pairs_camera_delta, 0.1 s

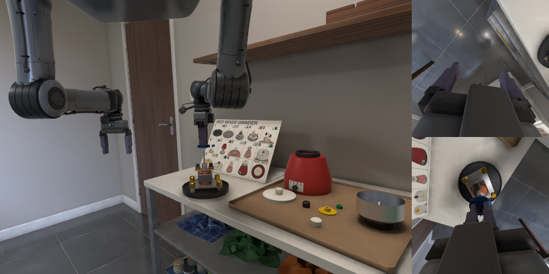R -9 21 976, 4 99 14, -20 14 -97, 17. L -358 55 975, 5 99 14, 98 -2 -20, 94. Base. Camera 365, -5 -99 -14

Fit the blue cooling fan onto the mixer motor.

R: position x=-1 y=+5 z=+1 grip=-4 | L: position x=+0 y=+0 z=+0 | base forward=+0 left=+0 turn_left=+0.0
